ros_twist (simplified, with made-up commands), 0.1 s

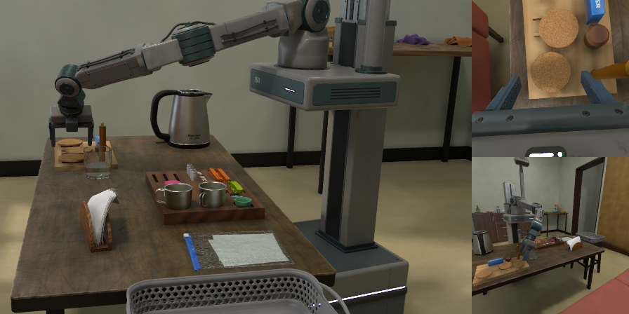R 692 -223 83, -7 -49 -87, -99 14 0, 92. Base. Camera 985 1555 512, -41 -88 -26, -91 41 4

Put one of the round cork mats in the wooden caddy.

twist: {linear: {x: -0.006, y: -0.043, z: -0.113}, angular: {x: 0.00, y: 0.00, z: 0.00}}
gripper: {position: 0.092}
cmd_vel: {linear: {x: 0.000, y: 0.000}, angular: {z: 0.00}}
